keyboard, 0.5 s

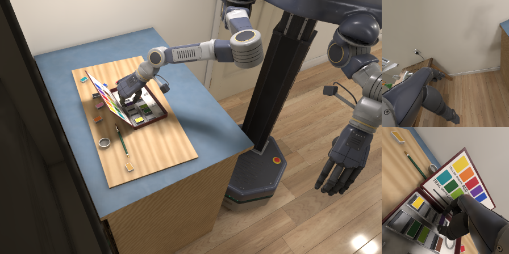R -175 830 803, -14 97 22, -84 0 -54, 15, tips 16 25 125, 17 64 126, 7 45 63, -10 43 56, -22 42 51. L 402 630 408, 0 100 0, 51 0 86, 96, tips 15 12 123, 21 -106 124, 4 -106 125, -13 -107 122, -28 -104 102. Base. Camera 877, 6 76 64, 100 -8 0

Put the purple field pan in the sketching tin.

R> a1 f12 e1 x15
